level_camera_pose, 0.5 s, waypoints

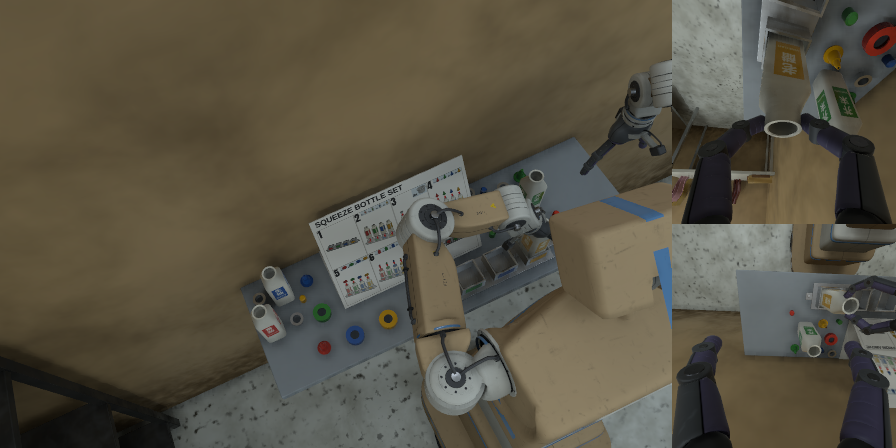R 478 1149 694, 0 100 0, -92 0 -40, 126, tips 0 -74 146, 0 74 147. L 343 1329 620, 40 86 32, -64 1 77, 30, tips 0 23 145, 0 -24 146. Base. Camera 2286, -11 89 44, 99 13 0
R620787423500600500408500460126t500500500i500500500 L586832405540586532436501577030t500500500i500500500 B500500500

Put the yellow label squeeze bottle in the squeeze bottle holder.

L586833405540586532436501577042t500507500i500493500
